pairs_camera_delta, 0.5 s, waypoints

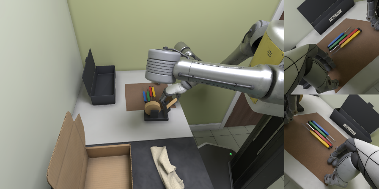R 133 -86 1098, -1 76 65, -97 15 -20, 32, tips 15 26 134, 25 74 136, 7 75 135, -11 75 131. L 155 46 941, -1 76 65, 100 3 -2, 32, tips 15 -27 134, 25 -75 135, 6 -75 135, -11 -75 131. Base. Camera 1464, 1 -76 -65

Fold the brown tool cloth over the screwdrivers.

R: position x=+0 y=+4 z=+3 grip=+1 thumb thumb_x=+0 thumb_y=+0 thumb_z=-1 index index_x=+0 index_y=+0 index_z=+0 middle middle_x=+0 middle_y=-1 middle_z=+0 ring ring_x=+0 ring_y=+0 ring_z=+0 | L: position x=+0 y=+5 z=+5 grip=+1 thumb thumb_x=+0 thumb_y=+0 thumb_z=+0 index index_x=+0 index_y=+0 index_z=+0 middle middle_x=+0 middle_y=+0 middle_z=+0 ring ring_x=+0 ring_y=+0 ring_z=+0 | base forward=+0 left=+0 turn_left=+0.0
